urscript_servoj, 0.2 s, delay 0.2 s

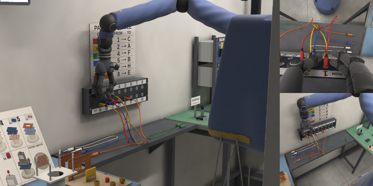R joints 114 13 -115 90 -71 24 76, 811 33 1075, 0 0 -100, 0 100 0, 23, tips 0 -23 177, 15 22 178, -15 22 178. Torso joints 722. Base. Camera -636 1636 1481, 60 -78 -18, -79 -61 0
servoj([1.9971, 0.2218, -2.0058, 1.5695, -1.2340, 0.4140, 1.3278])
rq_move(217)
set_thumb([0.000, -0.023, 0.177])
set_index([0.015, 0.022, 0.178])
set_middle([-0.015, 0.022, 0.178])
set_torso([0.722])
set_base([0.000, 0.000, 0.0000])

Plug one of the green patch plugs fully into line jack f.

servoj([2.0484, 0.3783, -1.9634, 1.8156, -1.2074, 0.2753, 1.5206])
rq_move(220)
set_index([0.015, 0.021, 0.178])
set_torso([0.724])
set_base([0.000, 0.000, -0.0008])
